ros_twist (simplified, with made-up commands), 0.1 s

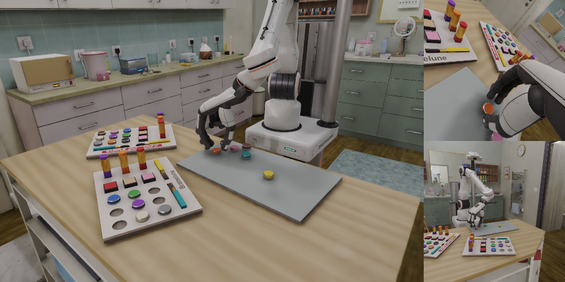R 493 -7 48, -1 -1 -100, 20 -98 1, 33, tips 21 39 176, 34 94 178, 8 94 178, -14 57 93, -31 55 85. Base. Camera 1120 524 421, -69 -60 -40, -65 76 -3

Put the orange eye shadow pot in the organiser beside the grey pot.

twist: {linear: {x: 0.007, y: 0.005, z: -0.050}, angular: {x: 0.00, y: 0.00, z: 0.00}}
gripper: {position: 0.031}
thumb: {thumb_x: -0.006, thumb_y: 0.018, thumb_z: 0.001}
index: {index_x: -0.010, index_y: -0.021, index_z: 0.000}
middle: {middle_x: 0.000, middle_y: -0.015, middle_z: 0.002}
ring: {ring_x: 0.000, ring_y: 0.000, ring_z: 0.000}
little: {little_x: 0.000, little_y: 0.000, little_z: 0.000}
cmd_vel: {linear: {x: 0.000, y: 0.000}, angular: {z: 0.00}}
